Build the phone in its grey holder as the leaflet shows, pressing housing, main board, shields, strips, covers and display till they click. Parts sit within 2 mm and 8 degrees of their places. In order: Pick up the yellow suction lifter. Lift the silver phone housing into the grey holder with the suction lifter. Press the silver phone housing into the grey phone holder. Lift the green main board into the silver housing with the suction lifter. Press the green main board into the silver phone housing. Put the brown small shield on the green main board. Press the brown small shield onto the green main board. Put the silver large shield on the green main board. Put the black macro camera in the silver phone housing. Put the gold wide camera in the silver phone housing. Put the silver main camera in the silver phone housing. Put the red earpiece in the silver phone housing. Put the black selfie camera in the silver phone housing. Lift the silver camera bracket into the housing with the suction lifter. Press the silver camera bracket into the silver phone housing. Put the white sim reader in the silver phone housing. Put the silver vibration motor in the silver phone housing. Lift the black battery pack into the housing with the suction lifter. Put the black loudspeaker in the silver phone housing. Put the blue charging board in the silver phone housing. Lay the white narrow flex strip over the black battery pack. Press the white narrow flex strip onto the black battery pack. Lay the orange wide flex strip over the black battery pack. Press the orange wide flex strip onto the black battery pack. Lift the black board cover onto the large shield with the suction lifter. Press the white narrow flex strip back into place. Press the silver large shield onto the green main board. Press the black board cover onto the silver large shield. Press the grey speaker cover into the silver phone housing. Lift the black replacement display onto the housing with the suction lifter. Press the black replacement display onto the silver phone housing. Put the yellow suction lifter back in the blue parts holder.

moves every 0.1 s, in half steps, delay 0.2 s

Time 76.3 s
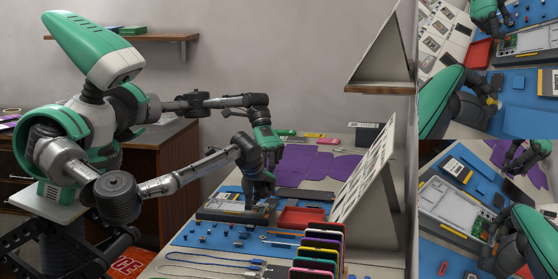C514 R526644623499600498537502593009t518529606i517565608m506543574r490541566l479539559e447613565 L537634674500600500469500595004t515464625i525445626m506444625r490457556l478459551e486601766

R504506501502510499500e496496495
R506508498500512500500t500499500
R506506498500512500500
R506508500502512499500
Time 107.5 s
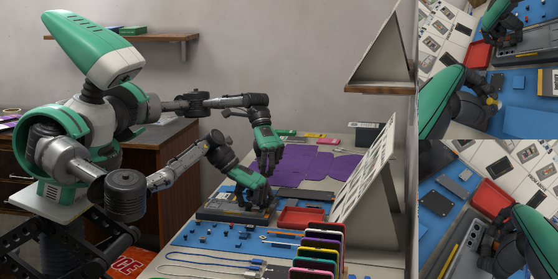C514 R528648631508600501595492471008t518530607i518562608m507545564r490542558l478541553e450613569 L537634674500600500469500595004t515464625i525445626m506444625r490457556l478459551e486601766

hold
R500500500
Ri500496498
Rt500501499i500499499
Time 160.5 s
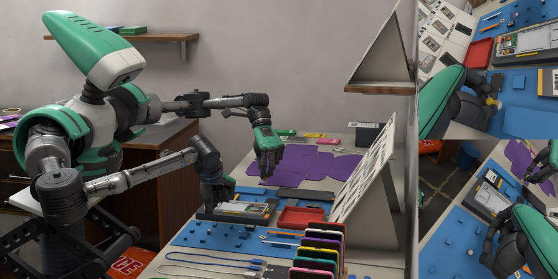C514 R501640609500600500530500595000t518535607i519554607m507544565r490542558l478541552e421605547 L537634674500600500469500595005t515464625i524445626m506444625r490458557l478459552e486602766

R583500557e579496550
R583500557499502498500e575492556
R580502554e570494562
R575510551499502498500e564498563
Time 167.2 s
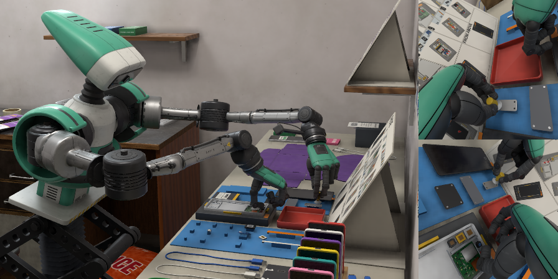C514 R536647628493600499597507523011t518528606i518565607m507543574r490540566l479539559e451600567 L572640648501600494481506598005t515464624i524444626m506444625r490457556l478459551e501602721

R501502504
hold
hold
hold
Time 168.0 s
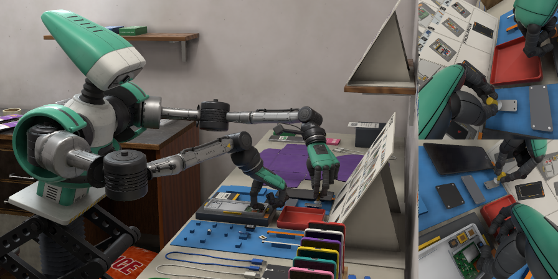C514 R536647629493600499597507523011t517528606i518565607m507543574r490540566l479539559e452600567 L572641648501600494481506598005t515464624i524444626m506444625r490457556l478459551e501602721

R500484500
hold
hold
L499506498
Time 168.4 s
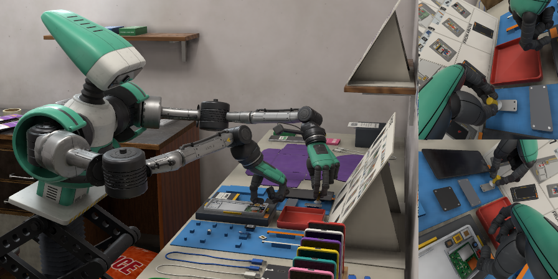C514 R536644628493600499597507523011t517528607i518565607m507543574r490540566l479539559e451599567 L572640648501600494481506598005t515464624i524444626m506444625r490457556l478459551e501602721

L499512496502500499500
L499514498
L500510500
L500504500
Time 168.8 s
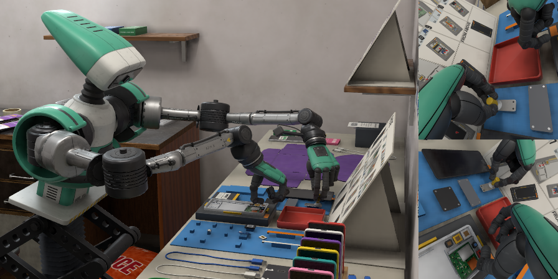C514 R536644628493600499597507523011t517528607i518565607m507543574r490540566l479539559e451599567 L572643648501600494481506598005t515464624i524445626m506444625r490457556l478459551e501603720

hold
hold
R500482500t499494499i499506500 L500494500
R498462501t499489500i498511500 L501484502
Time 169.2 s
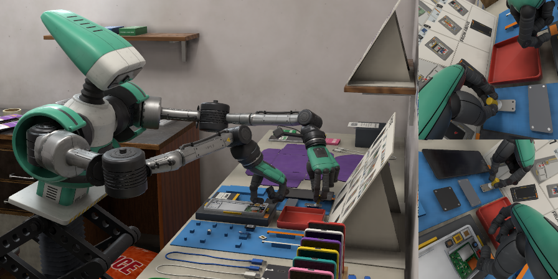C514 R536644628493600499597507523011t517528607i518565607m507543574r490540566l479539559e451599567 L572643648501600494481506598005t515464624i524445626m506444625r490457556l478459551e501603720

R498452501t498485505i497516506 L500466500
R490454501t497484512i498517514e497474497 L496456501
R463464495t499485516i499517517 L480454498
R434478490504500501500t501483512i500516511 L462460493
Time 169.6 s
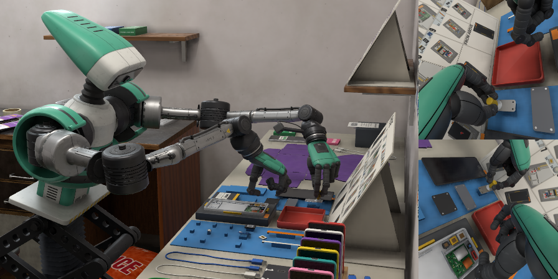C514 R535635628494600499597507523034t515513612i515582614m507543574r490540566l479539559e451595567 L572637648501600494481506598005t515464624i524445626m506444625r490457556l478459551e501600720

R414490486507500502500t503483506i501516503 L432474484
R407496484505500503500t502486501i501512499 L407490479
R407500486505500503500t499492499 L397498480e492506561
R412502486505500503500t498496499 L395500481e491500551
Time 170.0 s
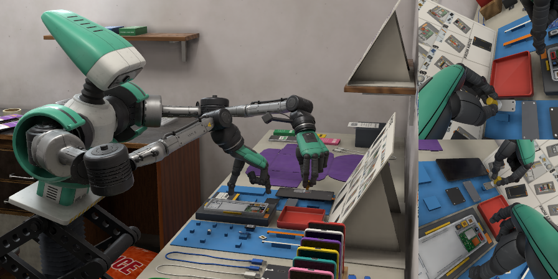C514 R521632626494600502597506523063t517494624i515602625m507543574r490540566l479539559e444594560 L562631645502600495481505598005t515464624i524445626m506444625r490457556l478459551e501600727

R434508490505500503500 L397500480e492500540
R458514494503500503500 L406504482e495502529
R480512498 L437518487
L469532495
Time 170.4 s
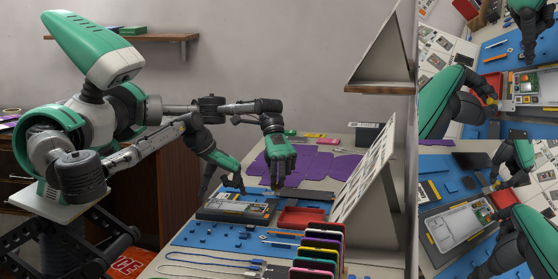C514 R505633623493600505597505523071t515488623i516605624m507543574r490540566l479539559e431595551 L540631641502600495480505598005t515464624i524445626m506444625r490457556l478459551e499601739

L489524497
L497508499499502503500
L500498500
hold
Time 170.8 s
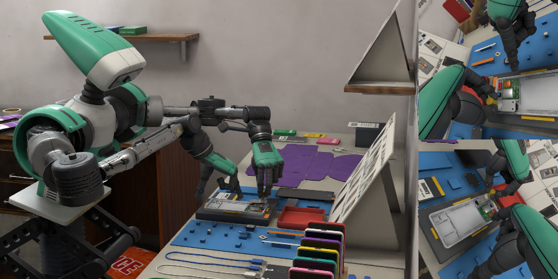C514 R504634623492600505597507523071t515488623i516605624m507543574r490540566l479539559e429596550 L533636639501600495480505598005t515464624i524445626m506444625r490457556l478459551e498603742

hold
hold
R511508513e515496508 L498506501500498500500
R521518527 L498510501
R527522531 L498510501
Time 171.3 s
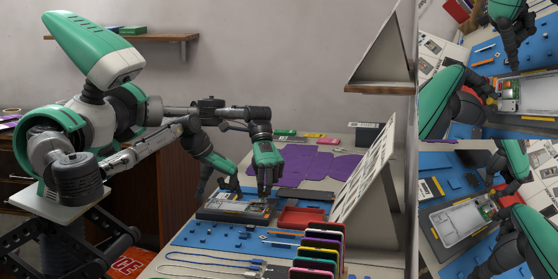C514 R504634623492600505597507523071t515488623i516605624m507543574r490540566l479539559e429596550 L533636639501600494481506598005t515464624i524445626m506444625r490457556l478459551e498603741

R527522531 L500506500499500498500
R524516528 L500502500
R522512524
R520508523
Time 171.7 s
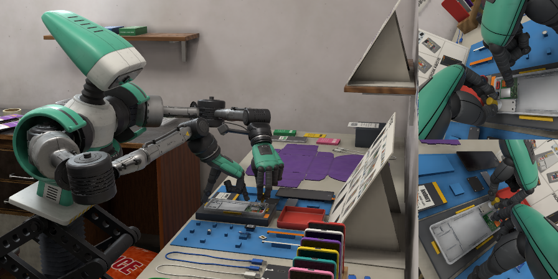C514 R509638629492600505597507523071t515488623i516605624m507543574r490540566l479539559e437597554 L533638639501600494480506598005t515464624i524445626m506444625r490457556l478459551e498604742

R517508520
R510504512
Lt500489497i498508497m499505498
hold
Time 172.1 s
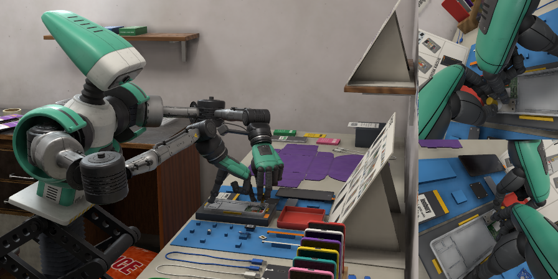C514 R514641635492600505597507523071t515488623i516605624m507543574r490540566l479539559e443598558 L533638639501600494480506598005t515464624i524445626m506444625r490457556l478459551e498604742

hold
hold
L500500500500498500500
hold
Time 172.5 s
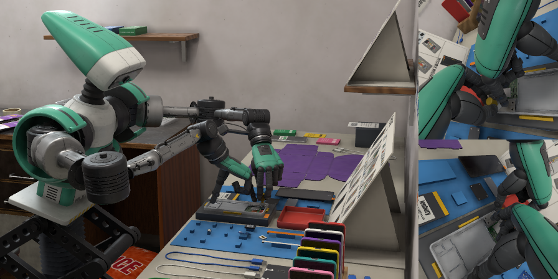C514 R514641635492600505597507523071t515488623i516605624m507543574r490540566l479539559e442599558 L533638639501600494480506598004t515464625i525445626m505444625r490457556l478459551e498604742

L498498501500498500500
L498498501500498500500
L500500500500498500500
L500500500500498500500
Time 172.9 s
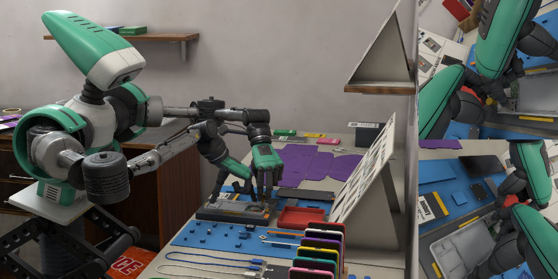C514 R514641635492600505597507523071t515488623i516605624m507543574r490540566l479539559e442599558 L533638639501600494479506598004t514464625i524445626m505444625r490457556l478459551e498604742

L500500500500498500500
L499498503500498500500
Lt502489497m500506498
hold
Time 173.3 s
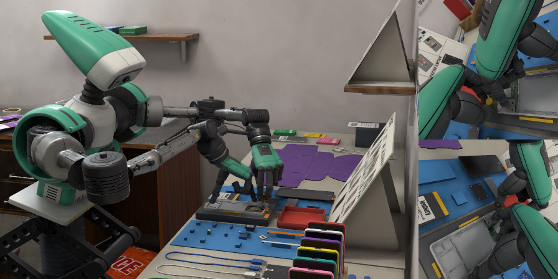C514 R514641635492600505597507523071t515488623i516605624m507543574r490540566l479539559e442599558 L533638639501600494477506597004t514464625i524445626m505444625r490457556l478459551e498604742

L500500500
hold
R501500502
R501506502
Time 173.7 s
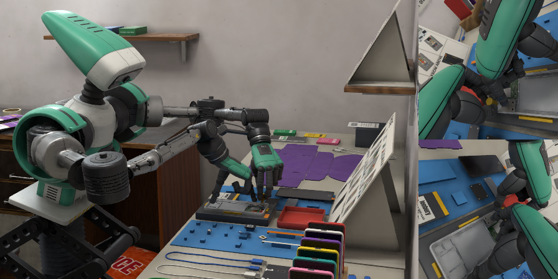C514 R514641635492600505597507523071t515488623i516605624m507543574r490540566l479539559e442599558 L533638639501600494477506597004t515464625i524445626m505444625r490457556l478459551e498604743

R501510502
R500510500 L499500498
R500510500
R498510501
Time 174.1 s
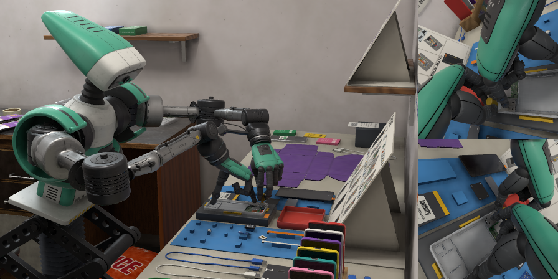C514 R514642635492600505597507523071t515488623i516605624m507543574r490540566l479539559e443599559 L533638639501600494477506597004t515464625i524445626m505444625r490457556l478459551e498604743

R498510501 L500500500
R500512500i500501500
R500516500
L500500500
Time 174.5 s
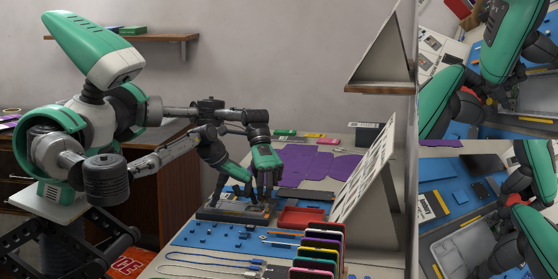C514 R514643635493600505597506523071t515488623i515605624m507543574r490540566l479539559e442600558 L533638639502600494477506597004t515464625i524445626m505444626r490457556l478459551e498604742

hold
L500500500
Lt502490497i498506498m501505498
L500500500503500501500t502489497
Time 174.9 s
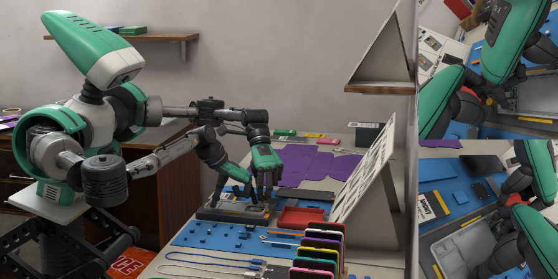C514 R514644635495600506597504523071t515488623i515606624m507543574r490540566l479539559e442600558 L533638639502600494477506597004t515464625i524445626m505444626r490457556l478459551e498604742

L501498497507500502500t503484494i497509496m500507496l501500501
L503498495513500502500t503481493i497511495m499509495
L502496493516500503500
L502494493516500503500i498510496
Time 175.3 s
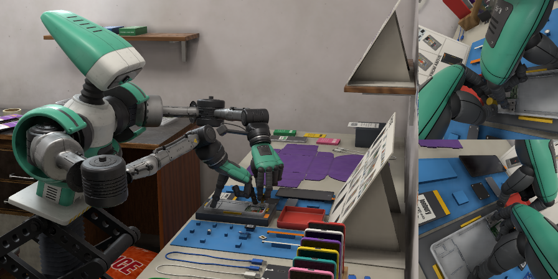C514 R514644635495600506597504523071t515488623i515606624m507543574r490540566l479539559e442600558 L533638639501600498477502597004t515464625i524445626m506444626r490457556l478459551e499603740

L504492492516500503500
L504490492516500503500
Ri501501500 L502488493511500503500
L503482495507500502500
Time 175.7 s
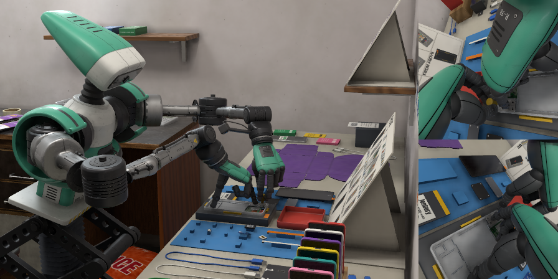C514 R514644635495600506597504523071t515488623i515605624m507543574r490540566l479539559e442600558 L533638638498599510477490597004t515464625i525446625m505444625r490457556l479459551e500600733

L505478503
R500512500 L509480508
R500502500i502500500 L509488508
R499490498
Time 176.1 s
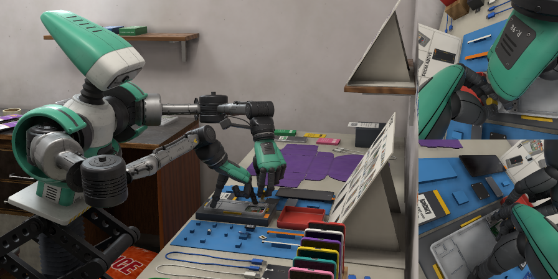C514 R514644635495600506597504523071t515488623i515606624m507543574r490540566l479539559e442600558 L533634638497599515477485596003t515464625i525446625m505444625r490457556l479459551e501598731

R493482490e494482496
R484476482
R478476476i499500500
R476482476
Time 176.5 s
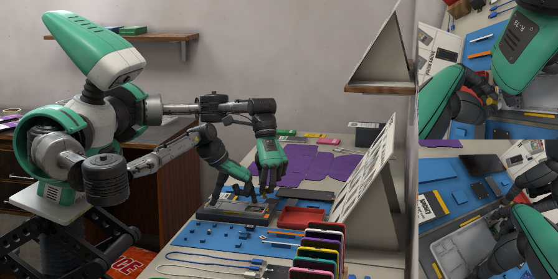C514 R514642634493600505597506523071t515488623i517606624m507543574r490540566l479539559e442599558 L535633639496599514477485596003t515464625i525446625m505444625r490457556l479459551e501597731

R485490486
R494496496
hold
hold
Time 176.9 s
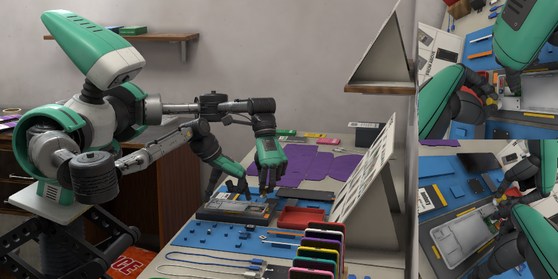C514 R509638630492600505597506523071t515488623i516606624m507543574r490540566l479539559e437597554 L534633639496599515477485596003t515464625i525446625m505444625r490457556l479459551e501597731

R500500500
hold
R501498497500502500500t500503501i499491502 L499498504t502483494l500499499
R504490492500508500500t500508501i499485502 L502490518497498499500t502484495i497509497m500507497
R509482482500516500500t500511501i500483497 L503484537t502485495i497508497
R516486472499526498500t500512500i500488493 L506488563493496498500t501486496e487500565
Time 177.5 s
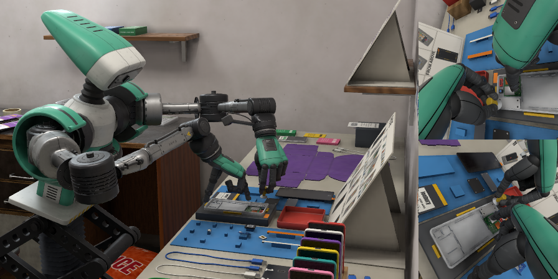C514 R509638629492600505597507522067t515490624i515601625m507543574r490540566l479539559e437597554 L534633640497599514477485596003t515464625i525446625m505444625r490457556l478458551e500597733

R520496464499534498500t500510497i500489486 L506496584489494499500t501487496m500506497e478504589
R521500462499538498500t500510491i501489485 L507500592489494499500
R521500462499538498500t500513483i501490490 L508500592489494497500t502487496i498508497
R523498459499538496500t500510485i501490496 L508498590489494497500i498507497
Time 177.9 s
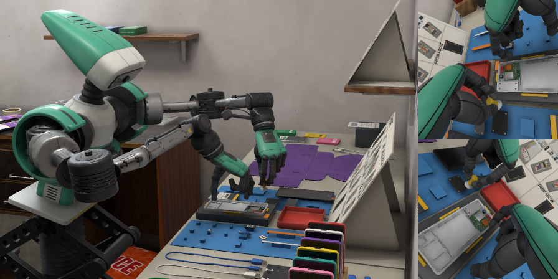C514 R513636623494600507600506501042t515505623i515581615m507543574r490540566l479539559e437596554 L535631654498600508473491596004t515464625i524445626m506444625r490457556l478458551e496598750

R523500459499538496500t500511490i501490499 L507502582491494499500t502488496
R523500459499538498500t501510497i501495500e506492504 L506510557
R523500459499538498500t502511499i501495500 L503518530498500501500
R523498459499538496500t500501500i500499500 L501512510
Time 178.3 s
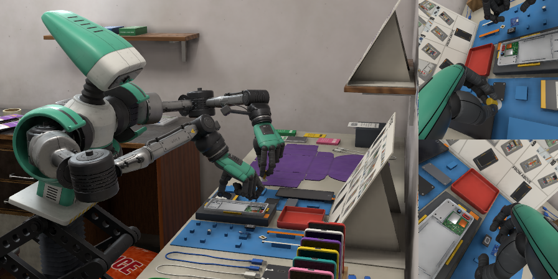C514 R518636614499600508596503472022t516518607i517568608m507543574r490540566l479539559e437595555 L537631672500600501469499595004t515464625i524445625m506444625r490457556l478458551e487600765

R521502460499536498500t500499499i501496498m500500498r500501498l500500499
R521500462499536498500t500498500i500499500m499500500r499500500l500500501
R523498461499538498500t501503500l500500501
R523498461499538496500t501504500r500500501
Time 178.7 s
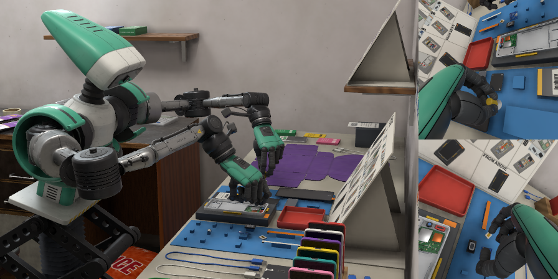C514 R524636605502600508585502447016t517523606i518565607m507543573r490540565l479539559e439595556 L537633674500600500469500595004t515464625i524445625m506444625r490457556l478458551e486601766

R521504462499536496500t501505500
R516528472499528498500t500501499i500498499l500500499e511504509
R510550480500518500500t500503499i501495498m501500498r500500498l500500498e508512506
R505556490t499500500i500499500m500500501r500500499l501500500e503520503
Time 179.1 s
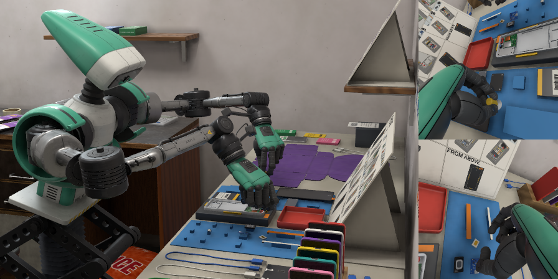C514 R529637597506600506567500426012t518527606i518565608m506543574r490540566l479539560e442596559 L537633674500600500469500595004t515464625i524445625m506444625r490457556l478458551e486600766

R501550497497502499500t500502500i500498500m500501500r500500499l501500499e501520502
R498526501t500500501i499503501m500501502r500500501l500500501
R496508501500500500500
Rm500500501
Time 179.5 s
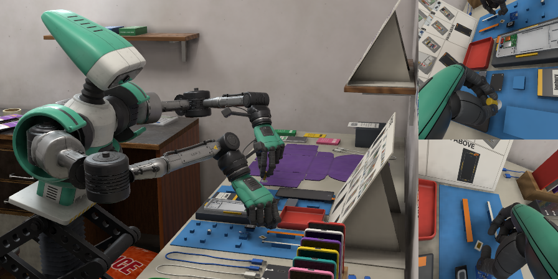C514 R530648595507600505563500422009t517529606i518563607m506543573r490540565l479539559e443599559 L537633674500600500469500595004t515464625i524445625m506444625r490457556l478458551e486600766

hold
R500502500
R500508500
R500516500
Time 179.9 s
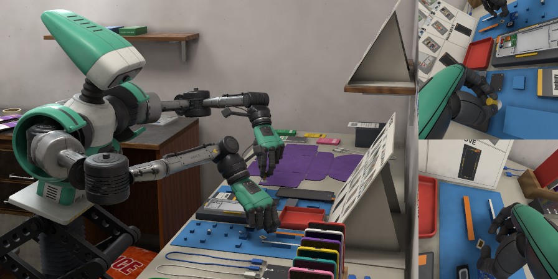C514 R529648595507600505563500422011t517529607i517565608m506544575r490540566l478539560e443599559 L537633674500600500469500595004t515464625i524445625m506444625r490457556l478458551e486600766

R501520502
R501520502 Lt500488496
R500518500
R500514500
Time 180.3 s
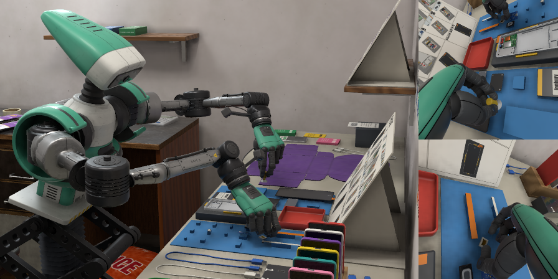C514 R530652595507600505563500422011t517529607i517565608m506544575r490540566l478539560e443601559 L537633674500600500469500595004t515464625i524445625m505444625r490457556l478458551e486600766

hold
hold
hold
hold
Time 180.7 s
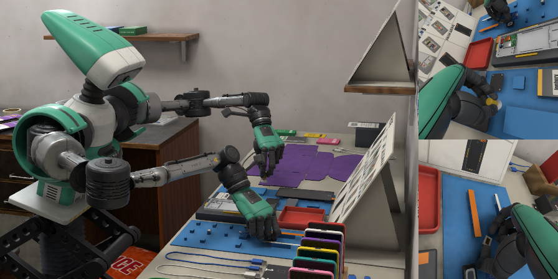C514 R530654596507600505563500422011t517529607i517565608m506544575r490540566l478539560e443602559 L537633674500600500469500595004t514464625i524445625m506444625r490457556l478458551e486600766

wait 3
R498498501t500504500i500497500
Rt500505500i501495500
hold
Ri501495500
Rt500501500i500495500
Rt500498499i500498499m500500499
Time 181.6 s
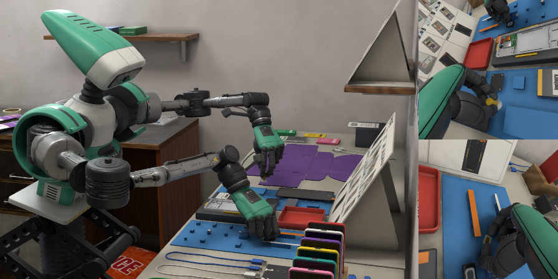C514 R530654596507600505563500422004t517533607i518561608m506544574r490540566l478539560e443602559 L537633674500600500469500595004t514464625i524445625m506444625r490457556l478458551e486600766

Rt500501497i500497497m500500497r500500497l501500498
hold
Rt501505498i501497499m500500497r500500497l501500497
Ri501496499m500500497r500500497
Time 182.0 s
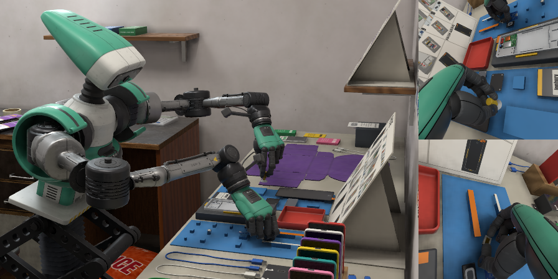C514 R530654596507600505563500422005t517531606i518559607m506544573r490540565l478539559e443602559 L537633674500600500469500595004t514464625i524445625m506444625r490457556l478458551e486600766

Rm500500497r500500497l500500498
Rm500500497r500500497l500500498
hold
R500496500m500500497r500501498l500501498
